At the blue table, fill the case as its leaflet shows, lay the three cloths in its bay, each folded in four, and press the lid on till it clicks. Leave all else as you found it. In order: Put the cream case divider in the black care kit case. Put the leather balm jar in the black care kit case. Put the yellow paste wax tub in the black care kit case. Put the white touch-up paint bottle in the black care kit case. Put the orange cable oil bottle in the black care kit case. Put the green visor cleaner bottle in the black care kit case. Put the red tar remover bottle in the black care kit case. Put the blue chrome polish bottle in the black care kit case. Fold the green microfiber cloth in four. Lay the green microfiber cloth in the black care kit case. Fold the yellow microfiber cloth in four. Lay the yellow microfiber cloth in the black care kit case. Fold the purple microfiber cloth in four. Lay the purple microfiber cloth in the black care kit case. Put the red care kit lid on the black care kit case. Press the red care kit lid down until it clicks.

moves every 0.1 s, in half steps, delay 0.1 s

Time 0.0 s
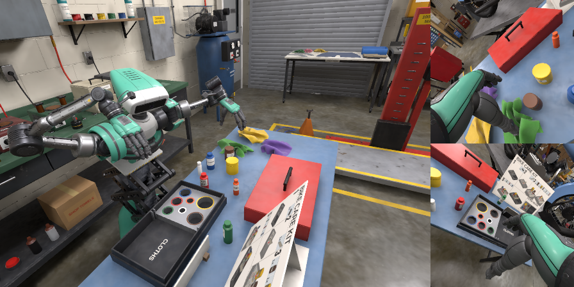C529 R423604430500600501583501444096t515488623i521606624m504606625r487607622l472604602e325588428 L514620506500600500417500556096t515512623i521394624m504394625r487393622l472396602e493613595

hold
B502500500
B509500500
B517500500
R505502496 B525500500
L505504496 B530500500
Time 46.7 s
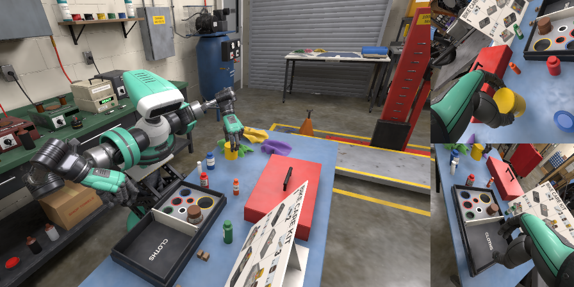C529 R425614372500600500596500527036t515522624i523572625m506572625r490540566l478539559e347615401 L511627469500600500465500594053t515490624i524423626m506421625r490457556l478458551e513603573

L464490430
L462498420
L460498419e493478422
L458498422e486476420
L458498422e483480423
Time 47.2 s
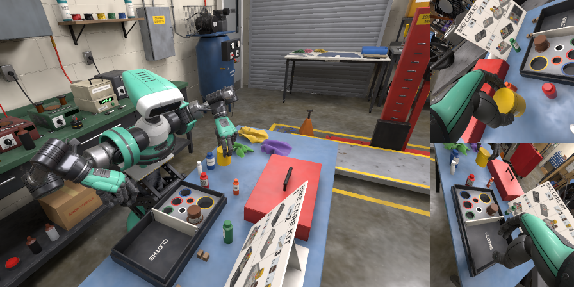C529 R425615372500600500596500527036t515522624i523572625m506572625r490540566l478539559e347615401 L501623450500600500465500594053t515490624i524423626m506421625r490457556l478458551e512597554

L458498420497500499500e477482421
L458498420
L458500422
L458500422
L463502428497500499500
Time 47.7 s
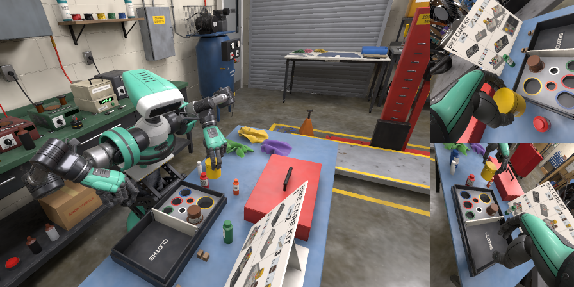C529 R425614372500600500596500527036t515522624i523572625m506572625r490540566l478539559e347615401 L490623429500600500465500594053t515490624i524423626m506421625r490457556l478458551e506593532

L468506437
L476518453e475500460
L485528469
L492536484
L495540493
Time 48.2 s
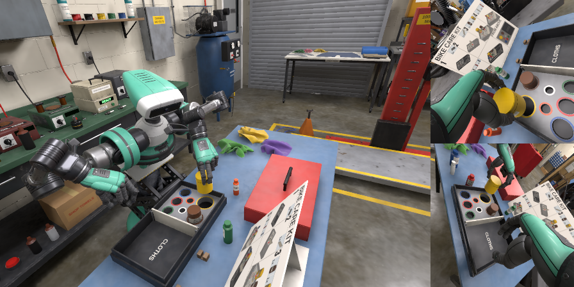C529 R425615372500600500596500527036t515522624i523572625m506572625r490540566l478539559e347615401 L483627414501600499465501594053t515490624i524423626m506421625r490457556l478458551e498593518

L497540499
L500538500
L501532502
L501524502
L498516501
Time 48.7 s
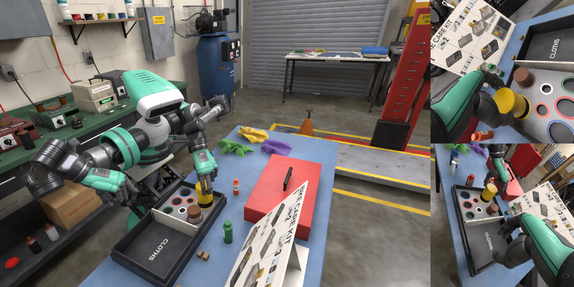C529 R425614372500600500596500527036t515522624i523572625m506572625r490540566l478539559e347615401 L482638412501600499465501594053t515490624i524423626m506421625r490457556l478458551e500598517

L498510501
hold
hold
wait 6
L501502502
L501504502
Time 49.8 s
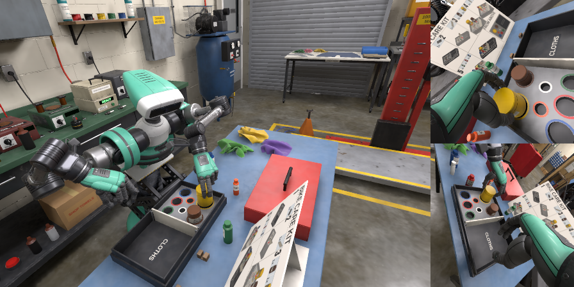C529 R425614372500600500596500527036t515522624i523572625m506572625r490540566l478539559e347615401 L482641413501600499465501594053t515490624i524423626m506421625r490457556l478458551e501599517

L500504500
L500504500
L500504500
L499506503
L499506503
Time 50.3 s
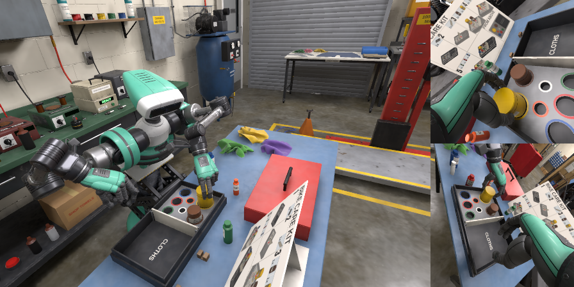C529 R425614372500600500596500527036t515522624i523572625m506572625r490540566l478539559e347615401 L482642412501600499465501594053t515490624i524423626m506421625r490457556l478458551e501599517

L500504500
L500504500
hold
hold
hold
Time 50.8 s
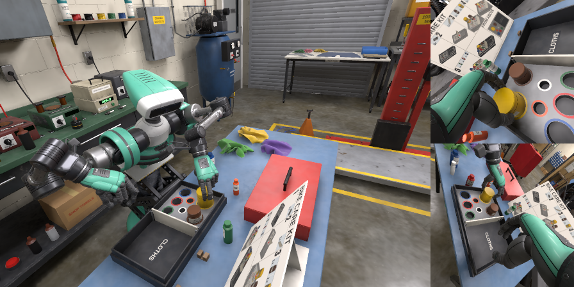C529 R425614372500600500596500527036t515522624i523572625m506572625r490540566l478539559e347615401 L482644413501600499465501594053t515490624i524423626m506421625r490457556l478458551e501600517

L500502500e498494501
L500508500
L498512501
L499514503
L501512502
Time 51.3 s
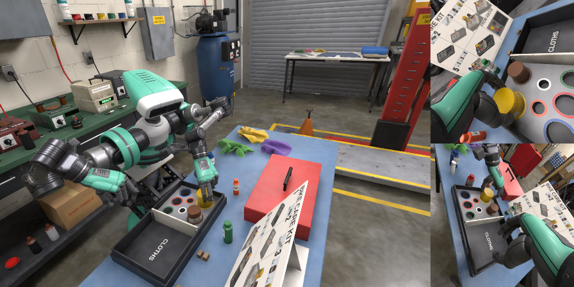C529 R425614372500600500596500527036t515522624i523572625m506572625r490540566l478539559e347615401 L482646413501600499465501594053t515490624i524423626m506421625r490457556l478458551e501600517

L500510500
L500506500
L498504501
hold
hold
hold
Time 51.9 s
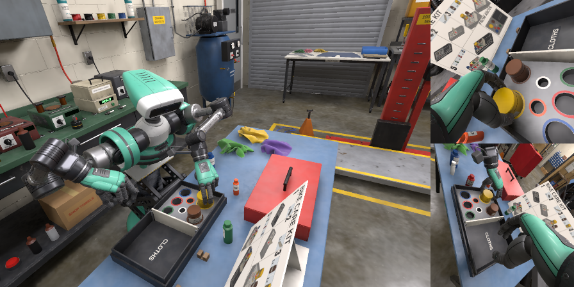C529 R425614372500600500596500527036t515522624i523572625m506572625r490540566l478539559e347615401 L482648413501600499465501594053t515490624i524423626m506421625r490457556l478458551e502601517

L500498500t501491499i499506499m500504499
L500496500t500501500i500501500m500501500
Li500499500m500499500
Lt500501500i500498500m500498500
Lt500501500i500497500m500497500
Lt500502500i500497500m500497500
Lt500506500i500490500m500492500r500502504l501502502
Lt500504500r500501503l500501503
Lt500501500i500494500r500502507l501502506
Ll500501504
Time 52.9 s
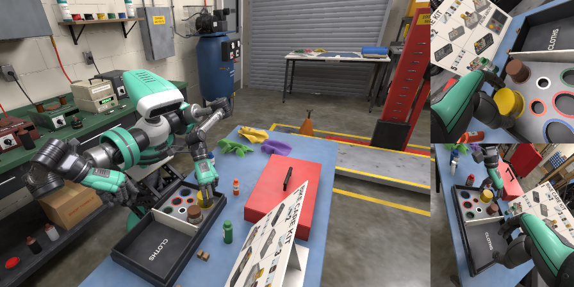C529 R425614372500600500596500527036t515522624i523572625m506572625r490540566l478539559e347615401 L482648413501600499465501594068t515497624i524413626m506413625r490458558l478459552e502601517

L501496502t500496500i500502500m500503500r500501506l501501506
L500488500t500495500i500503500m500504500
L498476501i500503500
L498462501i500500499m500501500
L499448503t500492500i500503500m500504500r500500499l500500499
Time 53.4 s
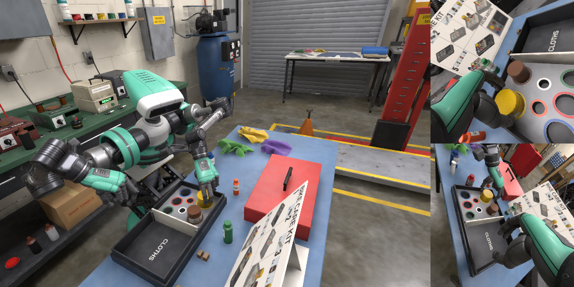C529 R425614372500600500596500527036t515522624i523572625m506572625r490540566l478539559e347615401 L482646413500600499465501594063t515492624i524414626m506415625r490460566l479461560e501600517

L498436507t501485499i499506500m500507499r500500497l500500497e489470506
L497434516t500501500i500502500m501500500r500500501l500501500
L494444536t500505500m500497500
L491462557500502500500r500500502l500500502
L489480574502504499500
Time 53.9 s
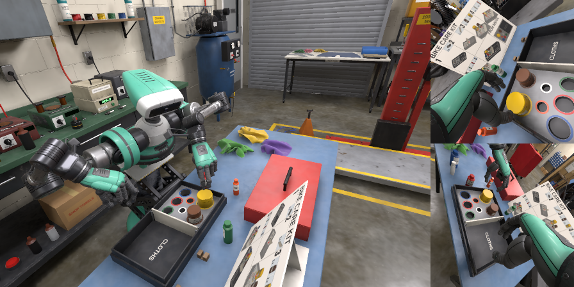C529 R425614372500600500596500527036t515522624i523572625m506572625r490540566l478539559e347615401 L481631416501600499465501594055t515487624i524417625m507417625r490460566l479461559e500594520

L487492586502504499500
L485498593501504502500e528494575
L484500595503506501500e524496578
L484502595e521502575
L483500594503504501500e517504575
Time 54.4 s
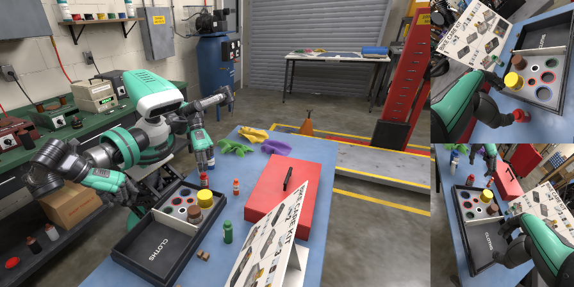C529 R425614372500600500596500527036t515522624i523572625m506572625r490540566l478539559e347615401 L478628439501600499469502595060t515491624i524416625m506416625r490460566l478461560e508592539

L483500594503504501500e514506578
L486502590503504501500e509508578
L487512579503504501500
L489524564503504501500
L493538539
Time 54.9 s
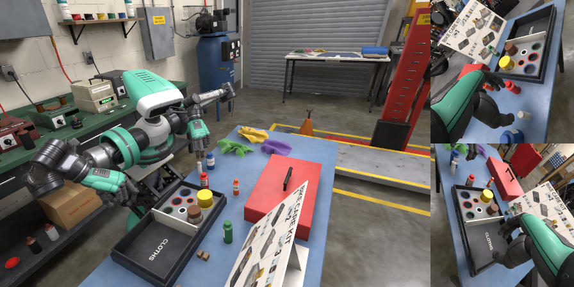C529 R425614372500600500596500527036t515522624i523572625m506572625r490540566l478539559e347615401 L474629463501600499472501596060t515491624i524416625m506416625r490460566l478461560e511594559

L497544516
L499540503
L500530500
L500514500
hold
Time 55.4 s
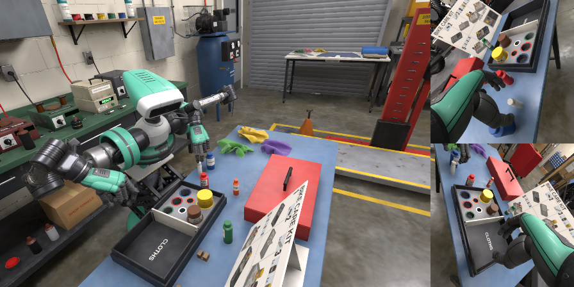C529 R425614372500600500596500527036t515522624i523572625m506572625r490540566l478539559e347615401 L473639468500600500473500596060t515491624i524416625m506416625r490460566l478461560e513599563

hold
L500504500t500493500i500506500m500505500
L500510500t500487500i500511500m500511500
L500516500t500487500i500512500m500512500
L500520500t500494500i500507500m500508500
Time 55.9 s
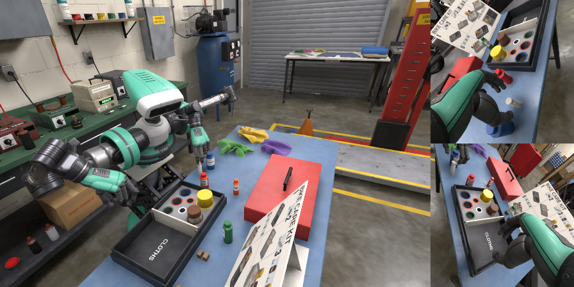C529 R425614372500600500596500527036t515522624i523572625m506572625r490540566l478539559e347615401 L473641468500600500473500596044t515483624i524423625m506423625r490460566l478461560e513599563

L500524500t500497500i500502500m500501500l501500499
L500522500t500501500i500502500m500501500l501500500
L499518503i500501500
L501512502t501493499i499504499m500505499r500500499l500500499
L500506500t500498500i500502500m500502500r500501500l500501500e499496503
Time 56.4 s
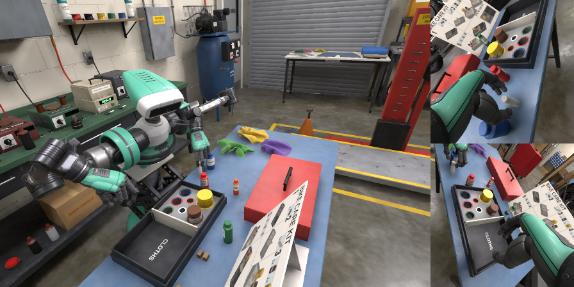C529 R425614372500600500596500527036t515522624i523572625m506572625r490540566l478539559e347615401 L473646468500600500473500596035t515479624i524429625m506428625r490460566l479461560e514602563

Lt500497500r500501500l500500499
Lt500492498i500504499m500504499r500500498l500500499
Lt500498500i500501500m500501500r500499500l500499500
Li500501500m500502500l500500501
Lt500500501i500502501m500503501
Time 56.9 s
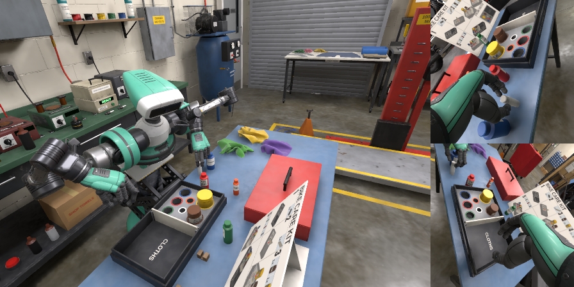C529 R425614372500600500596500527036t515522624i523572625m506572625r490540566l478539559e347615401 L473647468500600500473500596025t515472624i524432625m506432625r490460565l479461559e514601563

Lt500498501r500500501
Lt500497500i500504500m500504500
Lt500496500i500505500m500505500
Lt500496500i500505500m500505500
Lt500496500i500505500m500505500
Lt500496500i500505500m500505500
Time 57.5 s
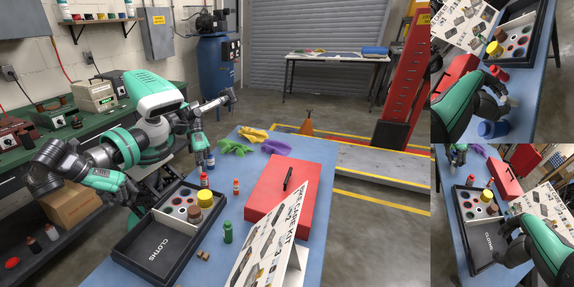C529 R425614372500600500596500527036t515522624i523572625m506572625r490540566l478539559e347615401 L473647468500600500473500596015t515468624i524438625m506438625r490460566l478461560e514601563

Lt500501500i500503500m500501500
Lt500494498i500502499m500502499r500500499l500500499
Lt501488496i499504498m500504498r500500497l501500497
Lt501484495i499505498m500506497
Li499506498r500500497
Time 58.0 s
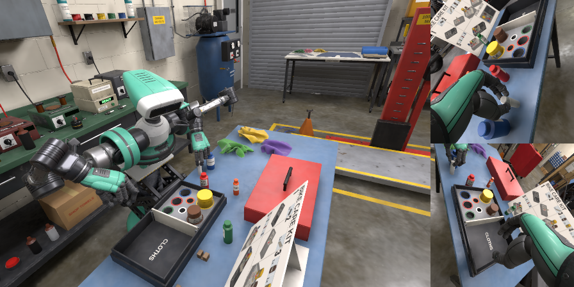C529 R425614372500600500596500527036t515522624i523572625m506572625r490540566l478539559e347615401 L473647468500600500473500596011t515467624i524441625m506441625r490460565l479461559e514601563

Li499507498m499507497r500500497l501499497
hold
Lr500500497
Lr500500497l500500498
hold
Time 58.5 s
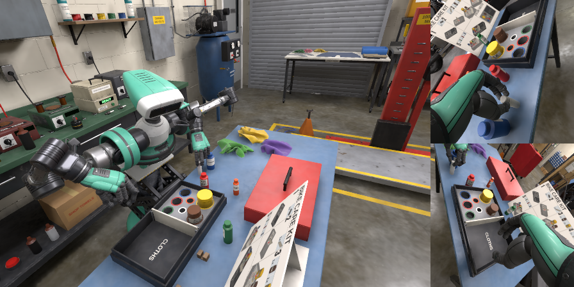C529 R425614372500600500596500527036t515522624i523572625m506572625r490540566l478539559e347615401 L473647468500600500473500596009t515466624i524441625m505441625r490460561l479460555e514601563

Lr500499497l500500498
hold
hold
L500492500r499499499l500499499
L500484500
L498472501
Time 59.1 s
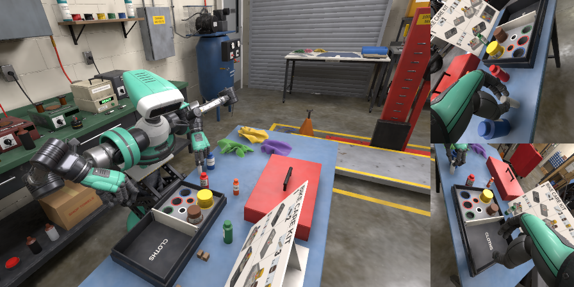C529 R425614372500600500596500527036t515522624i523572625m506572625r490540566l478539559e347615401 L473646468500600500473500596009t515466624i524441625m505441625r490459557l479460552e514601563

L498462501r500499499l500499499
L500450500
L500442500
L499434496e490474497
L497432491e488468490
